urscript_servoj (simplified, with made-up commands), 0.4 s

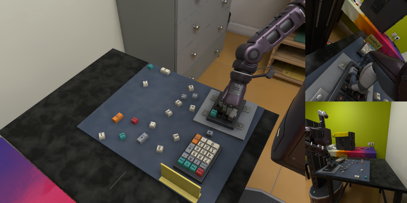R joints 78 80 -122 131 93 -34 -60, 249 -190 55, 0 0 -100, -7 100 0, 15, tips 13 19 91, 14 57 92, 5 37 58, -9 34 52, -18 34 47. Torso joints 557. Base. Camera 152 353 665, 43 -54 -72, -82 -56 -6
servoj([1.3600, 1.4017, -2.1279, 2.2849, 1.6275, -0.5888, -1.0457])
rq_move(208)
set_thumb([0.013, 0.019, 0.091])
set_index([0.014, 0.057, 0.092])
set_middle([0.005, 0.037, 0.058])
set_ring([-0.009, 0.034, 0.052])
set_little([-0.018, 0.034, 0.047])
set_torso([0.557])
set_base([0.000, 0.000, 0.0000])

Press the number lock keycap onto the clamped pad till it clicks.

servoj([1.4108, 1.4267, -2.1004, 2.3466, 1.4937, -0.7112, -0.8828])
rq_move(205)
set_thumb([0.014, 0.019, 0.090])
set_index([0.014, 0.059, 0.092])
set_middle([0.005, 0.036, 0.061])
set_ring([-0.009, 0.034, 0.055])
set_little([-0.018, 0.033, 0.050])
